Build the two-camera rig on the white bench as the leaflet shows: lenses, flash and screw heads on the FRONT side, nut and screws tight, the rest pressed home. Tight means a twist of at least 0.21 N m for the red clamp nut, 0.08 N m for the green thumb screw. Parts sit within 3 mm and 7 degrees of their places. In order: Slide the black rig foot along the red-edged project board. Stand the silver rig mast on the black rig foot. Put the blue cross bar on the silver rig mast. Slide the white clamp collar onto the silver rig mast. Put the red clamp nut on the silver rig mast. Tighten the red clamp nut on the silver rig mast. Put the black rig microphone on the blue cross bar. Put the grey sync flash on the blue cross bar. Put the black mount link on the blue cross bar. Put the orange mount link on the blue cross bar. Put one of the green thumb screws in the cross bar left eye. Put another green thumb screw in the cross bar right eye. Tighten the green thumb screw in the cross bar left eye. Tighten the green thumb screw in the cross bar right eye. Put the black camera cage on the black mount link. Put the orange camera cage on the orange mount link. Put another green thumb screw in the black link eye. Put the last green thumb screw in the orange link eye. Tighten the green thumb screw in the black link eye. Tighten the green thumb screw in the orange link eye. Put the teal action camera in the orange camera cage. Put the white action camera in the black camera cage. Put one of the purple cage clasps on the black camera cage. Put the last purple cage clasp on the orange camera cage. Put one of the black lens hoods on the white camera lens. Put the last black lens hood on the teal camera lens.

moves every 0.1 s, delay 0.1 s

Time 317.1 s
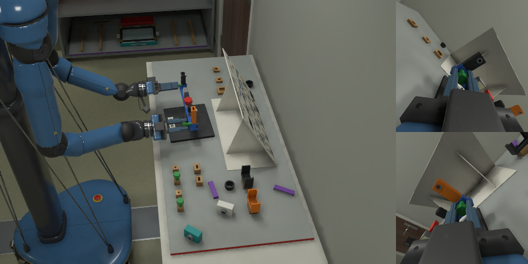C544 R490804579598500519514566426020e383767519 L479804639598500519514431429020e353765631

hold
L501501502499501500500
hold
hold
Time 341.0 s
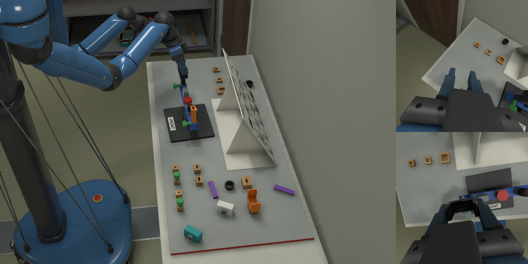C544 R485783640529595507520501402064e423744574 L463781688557573538555500416031e367767626

hold
R501503501499500501510
hold
hold
R501502500499500500500
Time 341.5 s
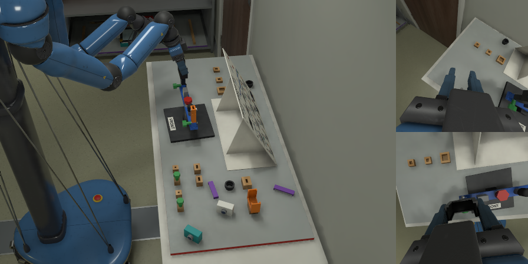C544 R485783640529596507520501402064e424743574 L463781688557573538555500416031e367767626

hold
hold
R501499502
R497488501
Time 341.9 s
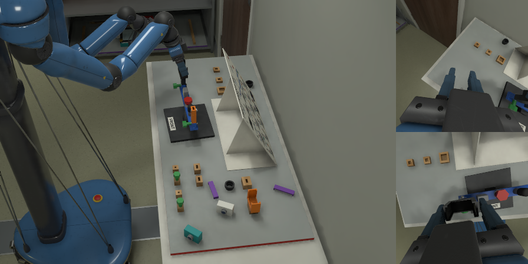C544 R485784639529596506520500402074e423744574 L463781688557573538555500416031e367767626

R495476499500500500507
R501474489500500499500
R511479477500501497500
R523488463500502496500
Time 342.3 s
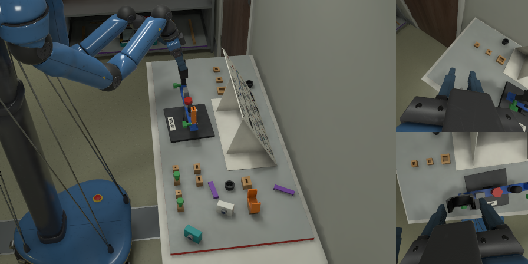C544 R484775637530595506520500402075e423744573 L463781688558573538555500416031e367767626

R531496452500502496500
R534504446501502496500
R534510445501501496500
R532513446500501496500
